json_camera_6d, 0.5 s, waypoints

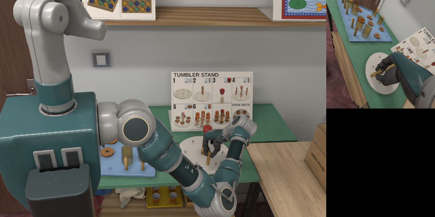R 190 183 1239, -8 83 54, -66 -46 60, 5, tips 15 35 124, 24 55 126, 6 54 125, -10 43 56, -22 42 51. Base. Camera 1867, 4 -83 -56
{"arm": {"position": [0.190, 0.183, 1.239], "rotation": [-0.750, 0.307, -0.586, -0.656, -0.457, 0.600], "gripper": 0.005, "thumb": [0.015, 0.035, 0.124], "index": [0.024, 0.055, 0.126], "middle": [0.006, 0.054, 0.125], "ring": [-0.010, 0.043, 0.056], "little": [-0.022, 0.042, 0.051]}, "base": [0.000, 0.000, 0.000]}

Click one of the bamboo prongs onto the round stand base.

{"arm": {"position": [0.269, 0.136, 1.337], "rotation": [-0.791, 0.279, -0.544, -0.606, -0.476, 0.638], "gripper": 0.000, "thumb": [0.017, 0.047, 0.121], "index": [0.022, 0.045, 0.122], "middle": [0.006, 0.051, 0.124], "ring": [-0.010, 0.043, 0.056], "little": [-0.021, 0.041, 0.051]}, "base": [0.000, 0.000, 0.000]}
